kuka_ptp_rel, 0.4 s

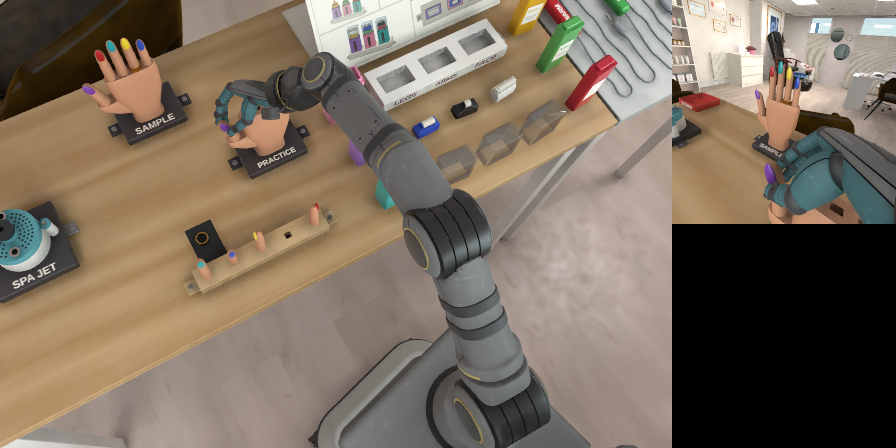R joints 16 44 0 67 56 47 -31, 662 -17 141, 4 61 -79, 100 -6 0, 14, tips 13 28 104, 17 54 106, 3 54 105. Torso joints 494. Base. Camera 177 239 1061, 24 -27 -93, -69 -73 3

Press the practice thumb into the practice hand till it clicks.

PTP_REL {A1 0.09, A2 -0.33, A3 -0.18, A4 -0.22, A5 -0.24, A6 0.51, A7 0.41}
GRIP(25.5)
SET_thumb({thumb_x -1.0, thumb_y -10.0, thumb_z 0.7})
SET_index({index_x -0.1, index_y 8.4, index_z 0.5})
SET_middle({middle_x 0.1, middle_y 7.0, middle_z 0.3})
